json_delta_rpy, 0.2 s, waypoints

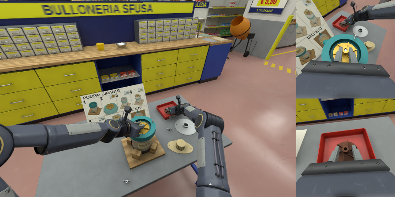R 789 -404 34, 79 13 -60, 15 -99 -1, 40. L 518 -103 216, 50 -64 -59, -79 -62 0, 19. Camera 58 -24 739, 78 -20 -60, -26 -97 0

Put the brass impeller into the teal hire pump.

{"right": {"position": {"x": 0.1, "y": 0.0, "z": -0.1}}, "left": {"position": {"x": 0.0, "y": -0.5, "z": 0.2}, "rotation": {"roll": 0.0, "pitch": 0.1, "yaw": 0.0}, "grip": 0.37}}
